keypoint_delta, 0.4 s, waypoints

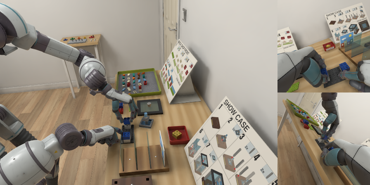R -177 691 658, 26 96 9, 74 -26 61, 0, tips 45 95 117, 40 136 149, 7 50 80. L -113 626 783, 9 96 -26, -100 8 -5, 25, tips 21 -34 153, 29 -79 155, 6 -81 154. Camera 690, -4 52 85, 100 8 0

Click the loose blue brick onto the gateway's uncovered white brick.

R504514503487502488488505488t500500500i500485505m500500500 L503505500513498502483501500t504469489i500524491m500511496
